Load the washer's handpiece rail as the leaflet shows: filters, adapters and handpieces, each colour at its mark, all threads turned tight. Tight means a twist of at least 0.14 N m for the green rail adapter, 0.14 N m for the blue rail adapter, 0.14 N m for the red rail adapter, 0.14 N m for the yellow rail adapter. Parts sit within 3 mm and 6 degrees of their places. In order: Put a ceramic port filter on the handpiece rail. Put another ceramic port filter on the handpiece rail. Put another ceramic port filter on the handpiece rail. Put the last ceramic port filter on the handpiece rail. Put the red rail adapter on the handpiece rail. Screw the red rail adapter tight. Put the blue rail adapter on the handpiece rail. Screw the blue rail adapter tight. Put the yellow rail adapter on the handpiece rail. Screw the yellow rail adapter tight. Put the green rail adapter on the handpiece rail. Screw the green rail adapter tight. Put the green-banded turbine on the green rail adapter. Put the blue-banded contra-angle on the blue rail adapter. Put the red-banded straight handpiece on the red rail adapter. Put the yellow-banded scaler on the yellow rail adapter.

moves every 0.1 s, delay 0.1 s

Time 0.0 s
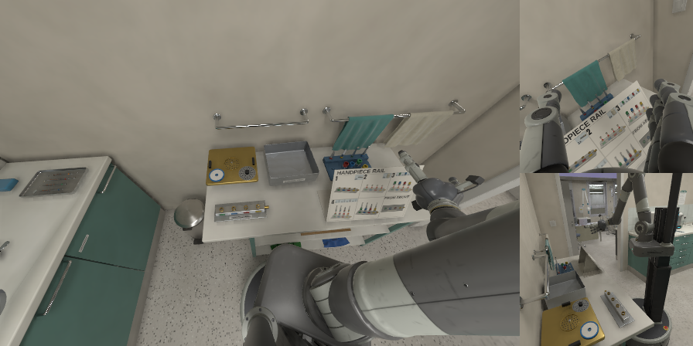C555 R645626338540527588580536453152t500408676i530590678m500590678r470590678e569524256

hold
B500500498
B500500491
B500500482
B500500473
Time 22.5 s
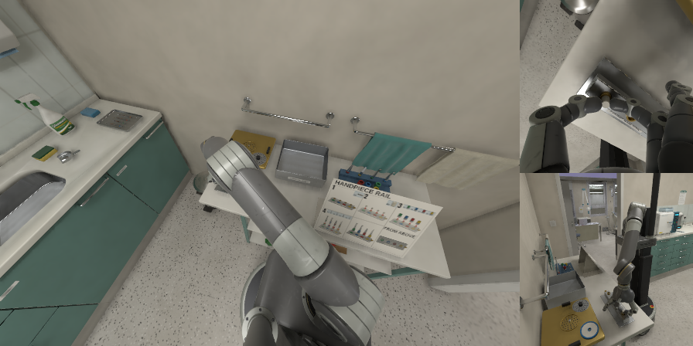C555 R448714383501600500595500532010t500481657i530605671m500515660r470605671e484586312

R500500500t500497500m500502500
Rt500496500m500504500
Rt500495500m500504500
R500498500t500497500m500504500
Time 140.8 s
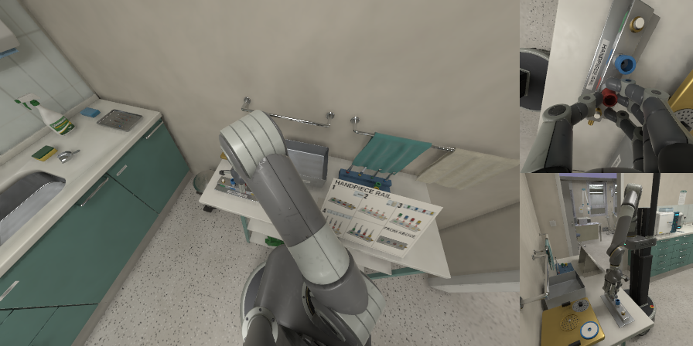C555 R478704372500600510497490599021t500483674i530507673m500527679r470507673e497559305

hold
Rt500521490i500498500m500472491r500498500
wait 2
R500500501499510500500
R499500501499520500500
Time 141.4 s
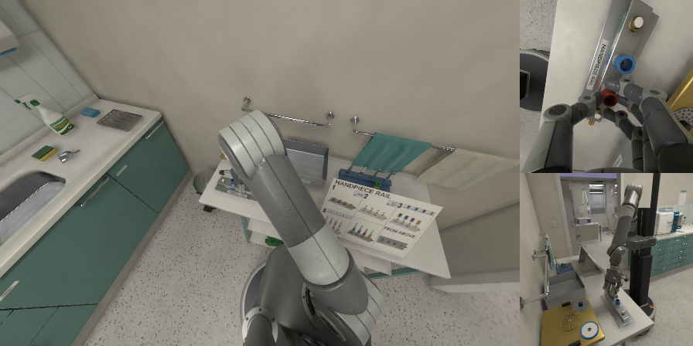C555 R478704372500600510498490599021t500483674i530505673m500527679r470505673e497559304

R499499500500523499500e482507490
R499500501500523499500
R499500501500524500500
R500500501500524500500t500521491m500470490
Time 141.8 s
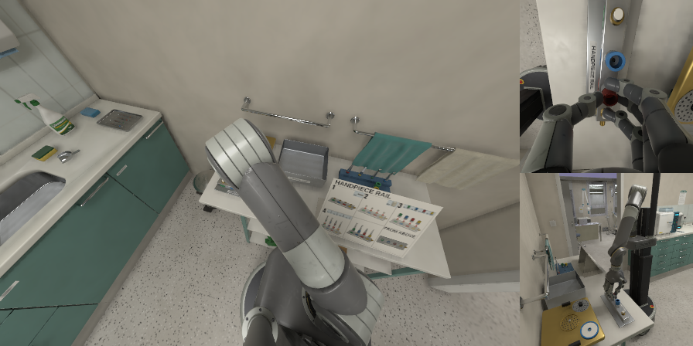C555 R477704372503600509533490594021t500484674i530504673m500528680r470504673e489562300

R502500500500518500500
R503500500500512500500
R504500500499509500500i500499500m500468489r500499500
R503501500499509500500
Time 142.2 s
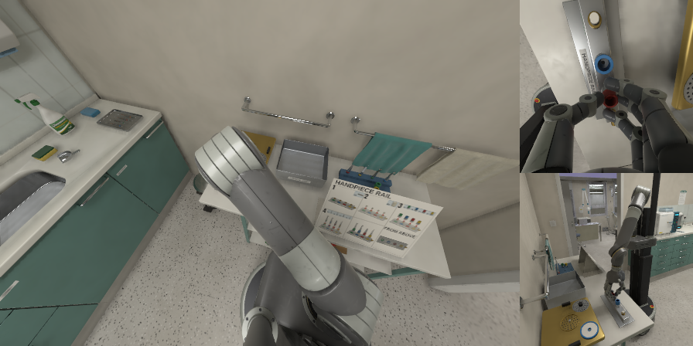C555 R476704372505600508553490584020t500485674i530504673m500528680r470504673e486564299

R503501500500509500500
R503501500500509499500t500518492m500469489
hold
Rt500517493i500501501m500470489r500501501
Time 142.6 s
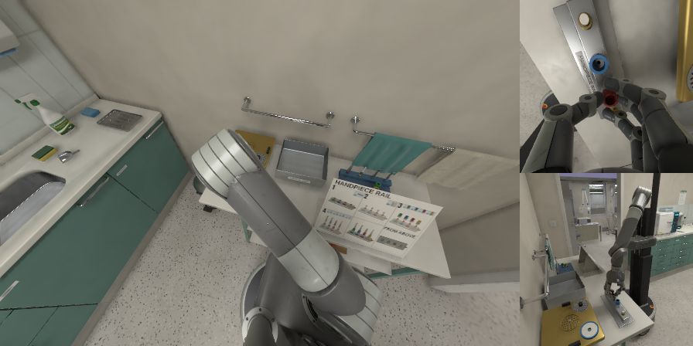C555 R476704372506600508562490578020t500484674i530504673m500528680r470504673e485565298

hold
Rt500516493
R500500500500500500500i500501500m500471489r500501500
hold
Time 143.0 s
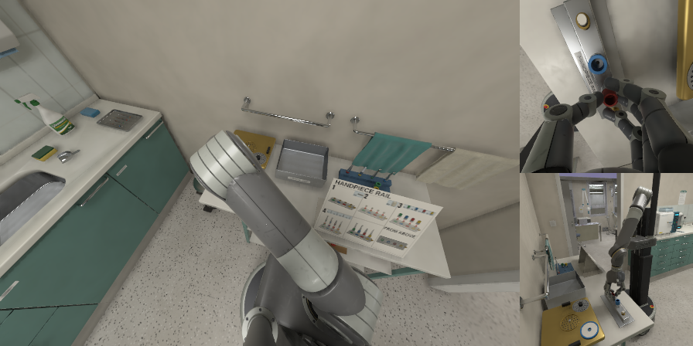C555 R476704372506600508562490578020t500484675i530505673m500528680r470504674e485565298

hold
hold
R501500500500513500500t500514495m500478493
R502501501500523500500t500506498m500489497
R501501501500516500500t500499500m500501500
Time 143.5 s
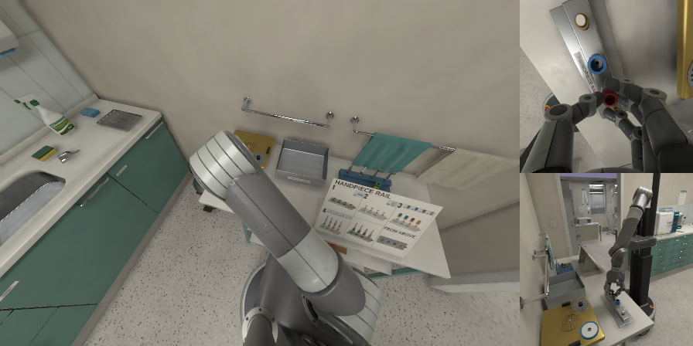C555 R476704372507600507570490570021t500484675i530505673m500528681r470505674e483567297

R502501500t500499500i500502500m500502500r500502500
R502501499500502500500t500498499i500504500m500503499r500504500
R501499499t500497499i500505500m500503499r500505500
R502490500t500489500i500516503m500507499r500516503
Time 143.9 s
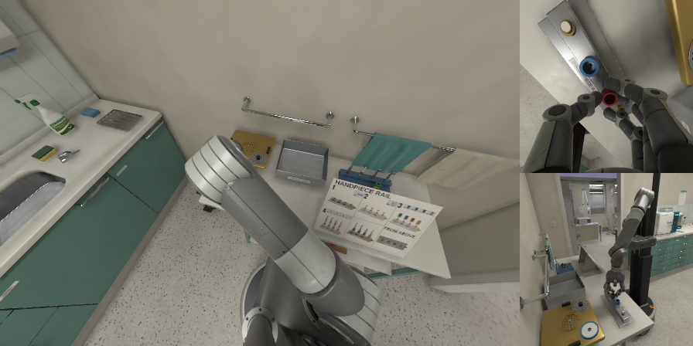C555 R476704372507600506577490563027t500481675i530507673m500531680r470507674e482567297

R505479501499499500500t500486501i500518504m500503499r500518504
R515473502499495500500t500490501i500516504m500498499r500516504
R528473505500491500500m500495499r500510502
R541475508500488500500t500499500i500505501m500495499
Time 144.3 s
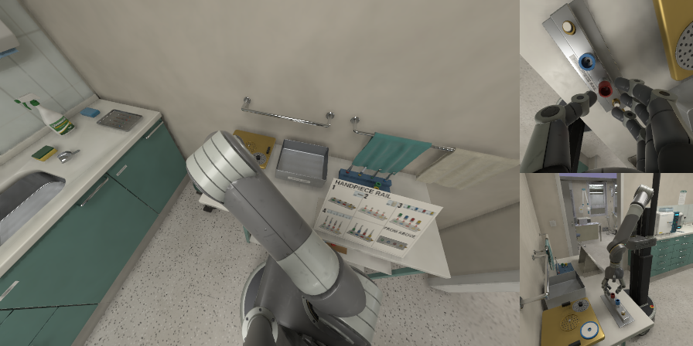C555 R480697373507600506575491566041t500470676i530524677m500534679r470524677e485562295

R549478509500486500500
R553481510500484500500
R554485510499482499500r500501500
R555487510499481499500
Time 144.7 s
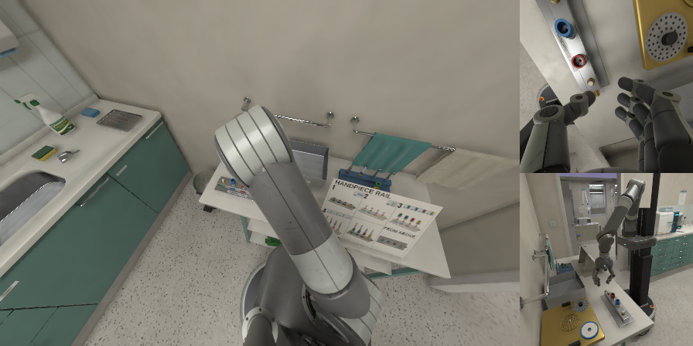C555 R502686377505600508556490582037t500469676i530528678m500530678r470528678e504549299

R556489510500481500500
R557491509500481500500
R557493508500480500500e536493510
R556495508500479500500
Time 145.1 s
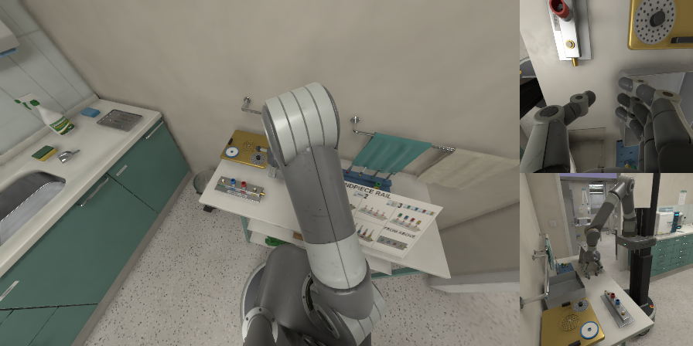C555 R524682381503600509533490594037t500469676i530528678m500530678r470529678e517545303

R557496507500478500500
R558497506500477500500
R558499505500477500500
R557501504500478500500
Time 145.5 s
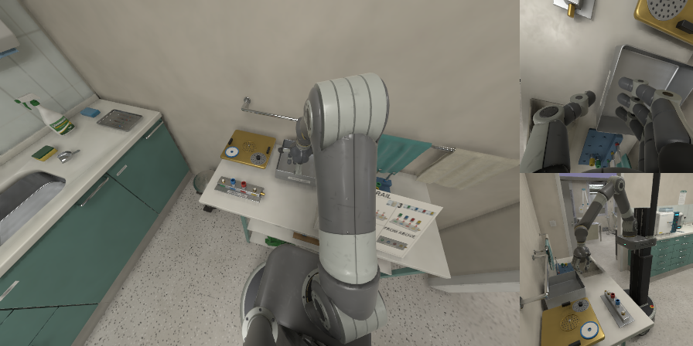C555 R552680384499600509496491599037t500469676i530528678m500530678r470529678e539544308

R557502503500478500500
R558504502500477500500
R557505500500477500500
R557506499500477500500
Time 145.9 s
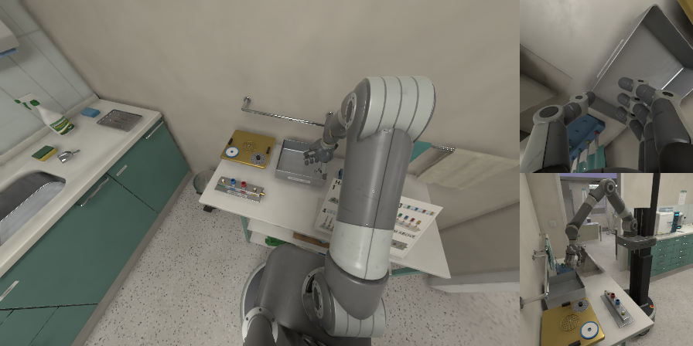C555 R577682386496600508462491592037t500469676i530528678m500530678r470529678e558547311

R557507498500477500500
R556510496500478500500e536514504
R556511495501479500500
R555511493501480499500
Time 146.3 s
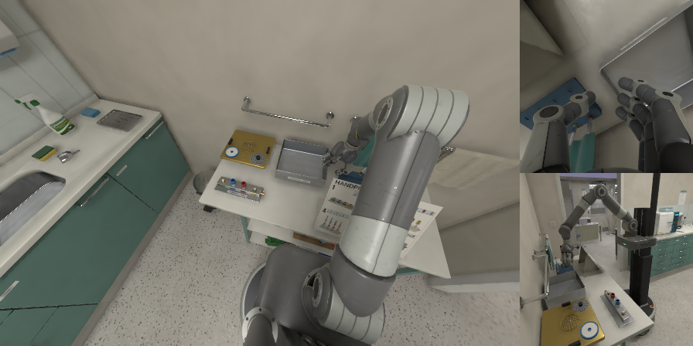C555 R602685384493600506433491574037t500469676i530528678m500530678r470529678e575553313

R556512491500480499500
R555513490500480500500
R554514489500481500500
R554515487501483500500
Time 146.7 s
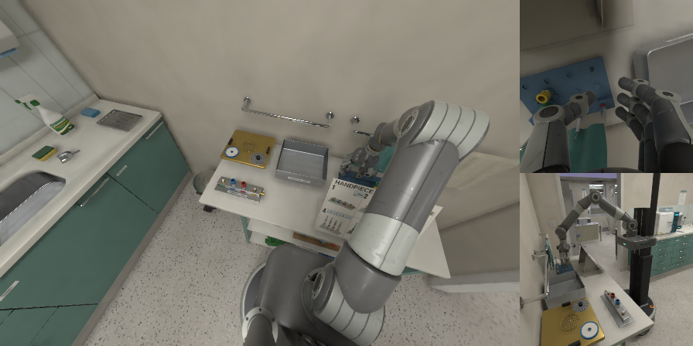C555 R624690381492600504416491553037t500469676i530528678m500529678r470529678e588560312

R552516486501484500500
R550516485500486500500
R546516485500488499500
R540516486501491499500e520522496
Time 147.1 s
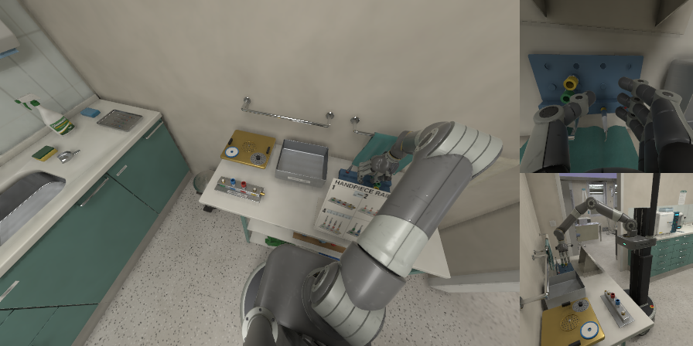C555 R649698374490600502405490528037t500469676i530528678m500529678r470529678e606574309

R532515488501494499500
R522513491
R514512494
R507507497
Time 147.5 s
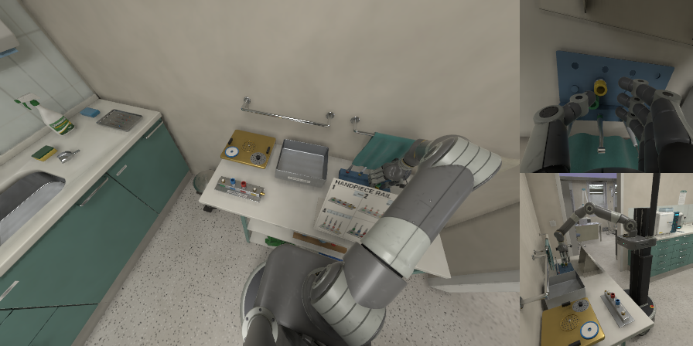C555 R661703370491600502403490521037t500469676i530528678m500529678r470529678e611580308

R502502500500500500500
hold
hold
R499506499
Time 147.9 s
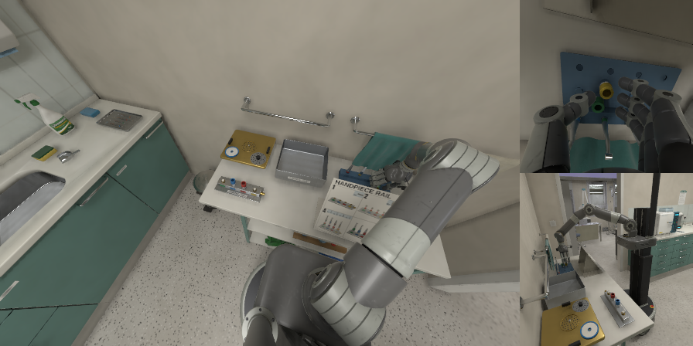C555 R663705369491600502403490521037t500469676i530528678m500529678r470529678e612582308

R498512499t500503500i500499500m500498500r500498500
R498515499t500501500r500499500
R500512500t500503500i500498500m500497500r500498500
R501506500t500500501i500500501m500499500r500499500
